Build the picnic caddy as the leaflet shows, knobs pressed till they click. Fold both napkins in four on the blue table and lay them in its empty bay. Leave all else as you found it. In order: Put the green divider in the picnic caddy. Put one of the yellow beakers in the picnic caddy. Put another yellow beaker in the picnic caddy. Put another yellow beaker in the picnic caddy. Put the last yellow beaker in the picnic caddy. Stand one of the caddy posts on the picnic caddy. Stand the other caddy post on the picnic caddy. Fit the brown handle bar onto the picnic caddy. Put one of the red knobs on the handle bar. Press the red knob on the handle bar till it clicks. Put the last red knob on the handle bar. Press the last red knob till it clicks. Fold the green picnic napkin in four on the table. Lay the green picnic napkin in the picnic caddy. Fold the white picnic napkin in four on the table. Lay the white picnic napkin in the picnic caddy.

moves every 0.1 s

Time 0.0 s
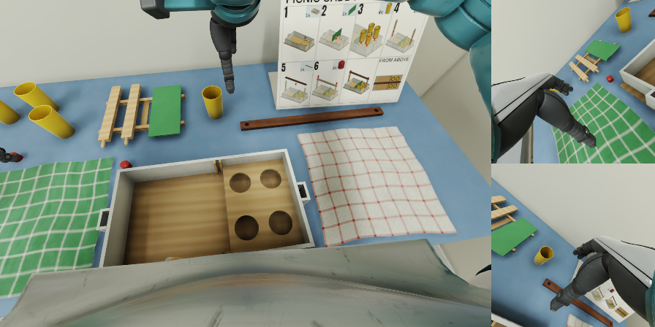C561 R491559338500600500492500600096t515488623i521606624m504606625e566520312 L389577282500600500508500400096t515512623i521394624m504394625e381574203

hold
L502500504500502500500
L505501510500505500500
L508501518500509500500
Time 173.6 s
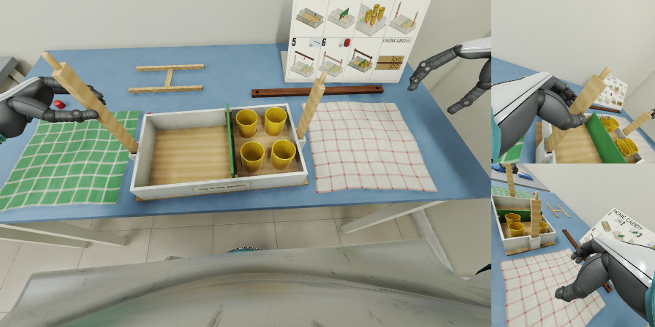C561 R599571330473594478437500578070t515504624i521589625m504590625e633533253 L427565319594531511511501401025t515476624i521436626m504435625e364532224

L500504500
L500504500
L500504500
L499499500
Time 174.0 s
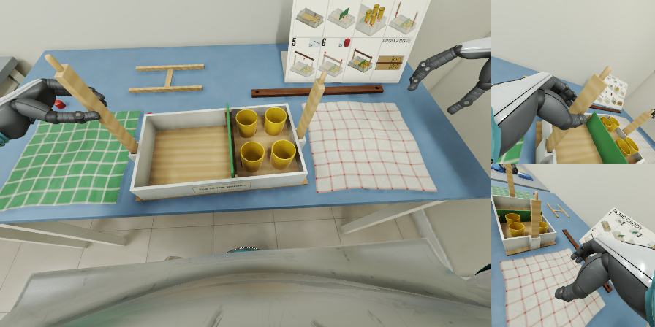C561 R599571330473594478437500578070t515504624i521589625m504590625e633533253 L427566319594531511511502401025t516476625i522436626m504435625e364533224

hold
L500499500
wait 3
Lt502475492i499516494m501509496
Lt503465487i499522491m501512495
Li499523491
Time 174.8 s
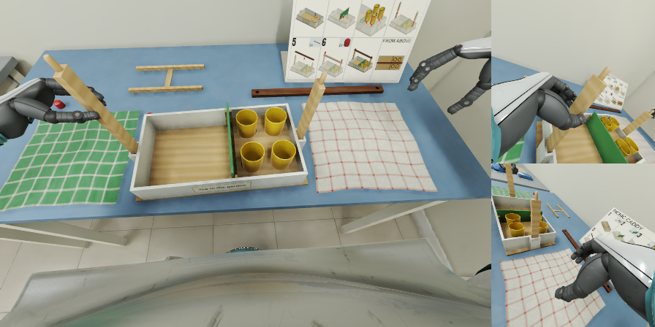C561 R599571330473594478437500578070t515504624i521589625m504590625e633533253 L427566319594531511511501401024t515475624i522436625m504436625e364532224

Lt503464486i498523491m501513495
L500500500
L500502500
L500504500
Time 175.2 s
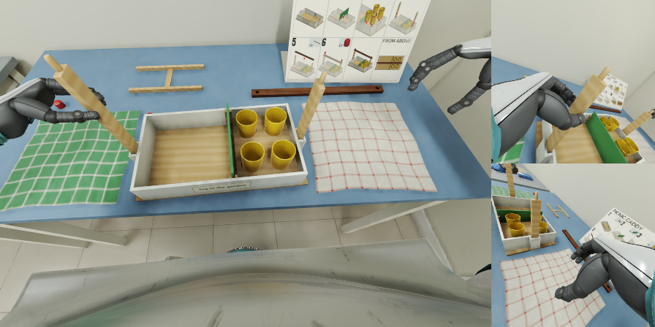C561 R599571330473594478437500578070t515504624i521589625m504590625e633533253 L427566319594531511511501401024t515475624i519436625m505436625e364533224

L499506500
L499507500
L500508500
L500508500
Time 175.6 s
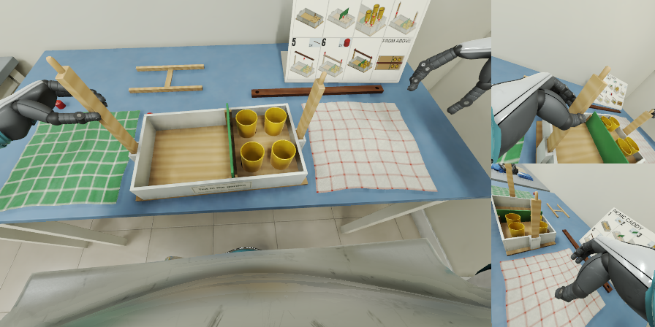C561 R599571330473594478437500578070t515504624i521589625m504590625e633533253 L427567319594531511511502401024t516475624i519436625m505436625e364533225

L499509500
L499509500
L500509500
L500509500
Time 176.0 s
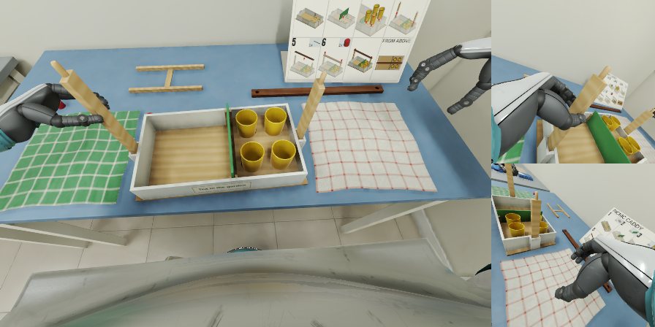C561 R599571330473594478437500578070t515504624i521589625m504590625e633533253 L427569319594531511511502401024t516475624i519436625m506436625e363533225

L499509500
L499509500
L500509500
L500509500
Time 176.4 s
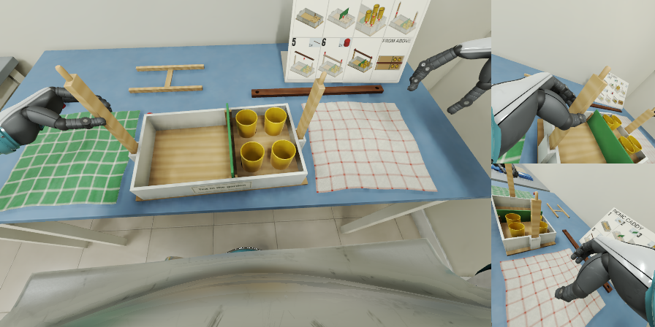C561 R599571330473594478437500578070t515504624i521589625m504590625e633533253 L427571319594531511511502401024t516475624i519436625m506436625e363534226

L499509500
L499509500
L500509500
L500508500
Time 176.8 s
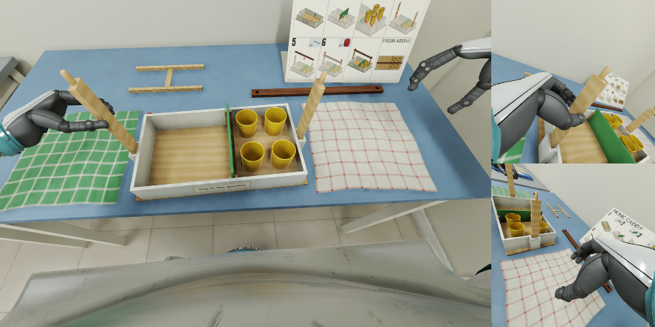C561 R599571330473594478437500578070t515504624i521589625m504590625e633533253 L427573319595531511511502401024t516475624i519436625m506436625e363535227

L499508500
L499509499
L499509499t501465486m499512495
L499509500
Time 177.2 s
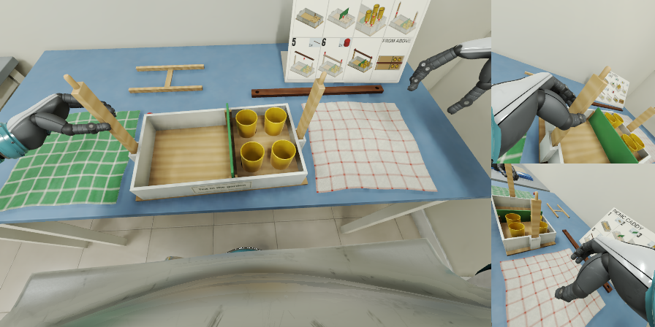C561 R599571330473594478437500578070t515504624i521589625m504590625e633533253 L427574319595531511511502401024t516475624i519436625m505436625e363535227

L500509500
L500510500
L499509500
L499509500
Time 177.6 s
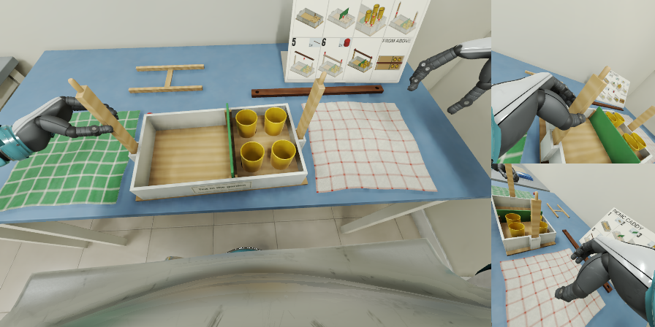C561 R599571330473594478437500578070t515504624i521589625m504590625e633533253 L427576319595531511511502401024t515474624i519436625m504436625e363536228

L499509500
L500509500
L500509499
L499510499
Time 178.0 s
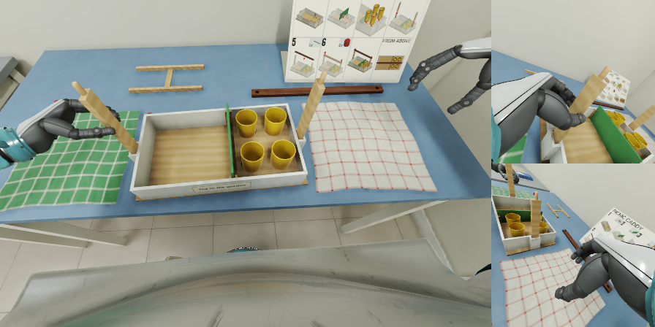C561 R599571330473594478437500578070t515504624i521589625m504590625e633533253 L427578319595531511511502401024t515474624i519436625m504436625e363536229

L499510500
L499509500t500465487
L499509500
L500509499
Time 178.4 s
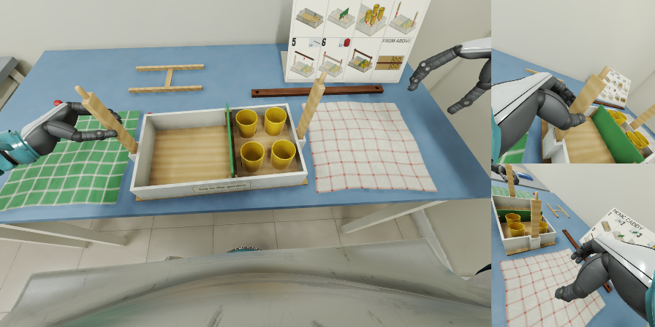C561 R599571330473594478437500578070t515504624i521589625m504590625e633533253 L427580319595531511511502401024t515475624i519436625m504436625e363537229

L500509499
L499508500
L499507500
hold
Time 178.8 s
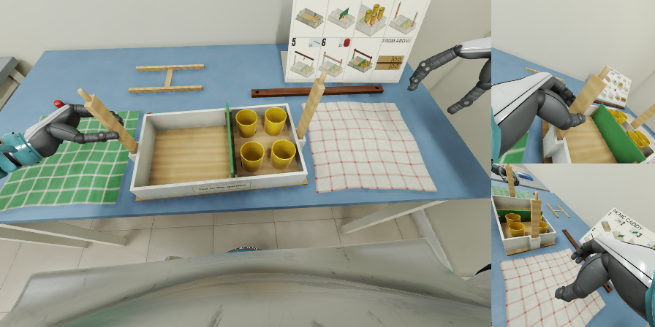C561 R599571330473594478437500578070t515504624i521589625m504590625e633533253 L427581319595531511511502401024t515475624i519436625m504436625e363537230

hold
hold
L499507500
hold
Lt499465486
L500508500
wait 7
L500500501500500500500
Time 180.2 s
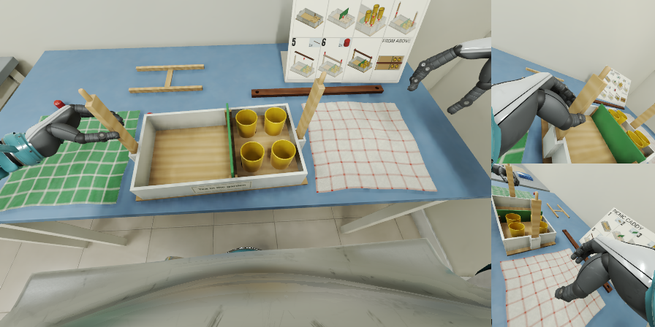C561 R599571331473594478437500578070t515504624i521589625m504590625e633533253 L427581319595530511511502401024t515475624i519436625m504436625e363537230

hold
hold
L500502500
L500500500
hold
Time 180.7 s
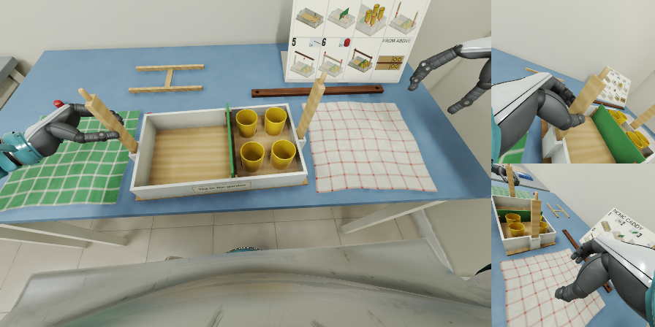C561 R599571330473594478437500578070t515504624i521589625m504590625e633533253 L428581319595530511511502401024t514474624i518436625m504436625e364537230

hold
hold
hold
R496501507500502499500t500505500i500495500m500495500 Lt499480494i502515495m500507497
R491503514501505497500t500510500i500490500m500489500 Lt500498500i500501500m500501500
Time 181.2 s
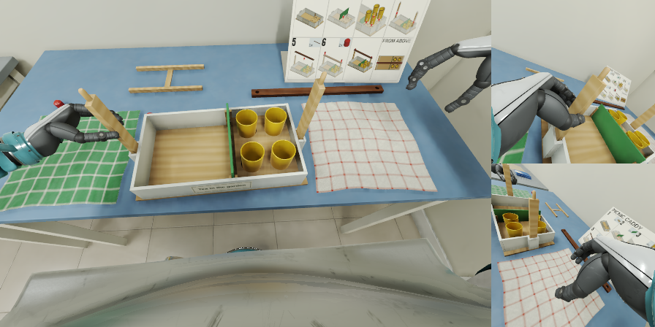C561 R598571333474594479439500579066t515506625i521587625m504587625e633533254 L428581319595531511511502401024t514475624i519436625m504436625e364537230

R486504521502508496500t500512500i500488500m500488500 Lt500501500i500499500m500499500
R484504526502509495500t499500500i500498500m500497500 L499501500t500501500i499498500m500498500
R483505528502510495500t500504500i500498500m500499500 L495503499t500501500i499498500m500498500
R482505528503510495500t500500499i500498500m500498500 L489505498499500501500t500502500i499498500m500498500
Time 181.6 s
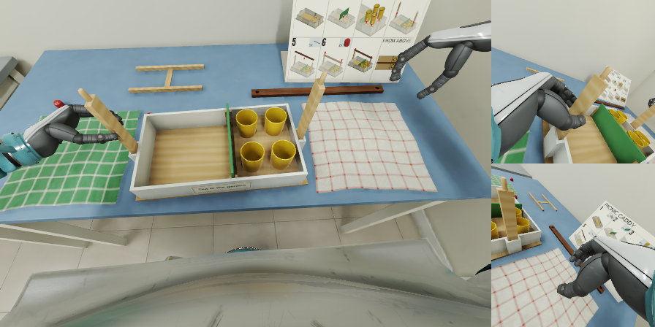C561 R591574344478596485451502587052t515513625i521580626m504580625e631535261 L426582319595531511510502401029t514477625i518433626m504433626e364537230

R482505528503510494500t500503500i500495500m500495500 L482501497t500506500i500492500m500493500
R482505528502510494500t500504500 L479495497t501510500i502488500m500488500
R482506528502510495500t500504500m500499500 L479491498t501508500
R482506528503511495500t500501500m500499500 L480489499t501504500i502494500
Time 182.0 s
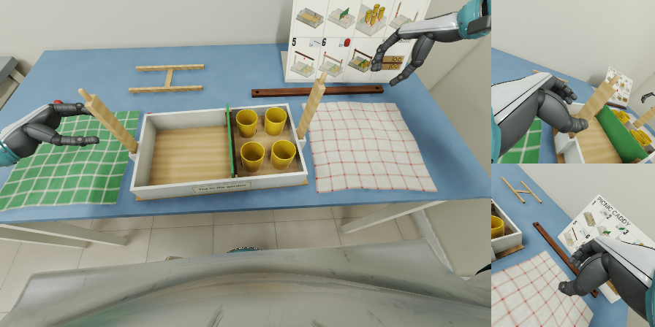C561 R583576356484598491465503593044t515517624i521576626m504576625e627536271 L417580318594531510510501401049t515486625i520422626m504422626e364535227

R482505529503511494500t500501500i500498500m500499500 L482486499
R482505528502510494500t500505499i500495499m500497499 L485483500
R482507527502510495500t500501500i501500500m499500500e483500526 L487482501
R483510527503510495500i500501500m500501500e482501525 L487481501
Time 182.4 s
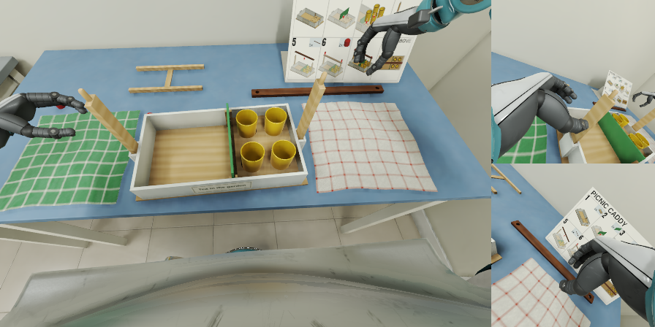C561 R576579369491600496480502598040t515519624i521574625m504574625e621537282 L411572318594531510511501401050t515486625i520421626m504421626e364532223

R483515525502508495500e482503522 L488480500
R484520521501506497500i500501500 L488480500
R485523519502505498500 L488480501i501500500
R486525518502504497500 L489481501
